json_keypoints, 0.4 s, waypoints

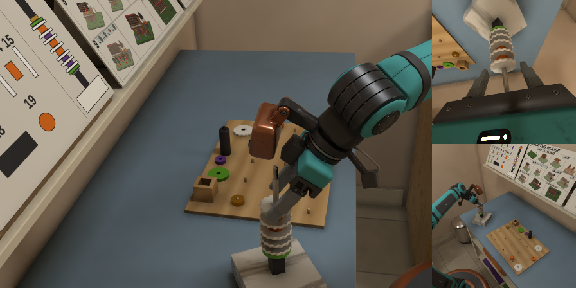R 518 296 1019, 57 2 -82, -5 100 -1, 68. Camera 423 1002 1564, 22 -83 -52, -97 -22 -7
{"arm": {"points": [448.9, 293.3, 1117.0, 519.9, 252.3, 1019.0, 515.7, 340.0, 1018.6]}}

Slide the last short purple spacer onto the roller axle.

{"arm": {"points": [406.9, 277.3, 1150.7, 475.6, 232.5, 1052.7, 476.3, 320.3, 1052.4]}}
